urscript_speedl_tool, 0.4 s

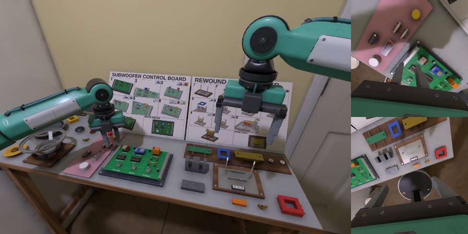R 165 231 325, 0 100 0, 92 0 -38, 110. L -242 395 491, 1 100 0, 96 -1 28, 29. Base. Camera 477, 0 50 87, 100 0 0

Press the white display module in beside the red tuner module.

speedl(in_tool([0.000, 0.000, 0.000, 0.00, 0.00, 0.00]), a=5) # right
rq_move(0) # right
speedl(in_tool([0.040, -0.149, 0.029, 0.01, 0.01, 1.00]), a=5) # left
rq_move(188) # left
set_base([0.000, 0.000, 0.000])
